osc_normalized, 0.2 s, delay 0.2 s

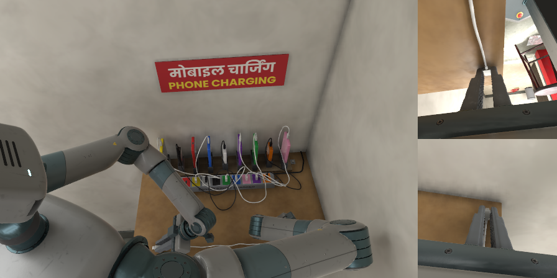R 522 -528 866, 35 -78 -52, -91 -41 0, 11. L 288 4 867, -26 61 -74, -92 -40 0, 15. Base. Camera -13 -384 1962, 59 29 -76, 38 -92 -6

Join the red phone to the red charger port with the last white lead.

[0.014, 0.062, 0.103, -0.021, -0.008, 0.000, 1.00, 0.016, -0.029, 0.088, 0.011, 0.006, 0.000, 1.00, 0.000, 0.000, 0.000]
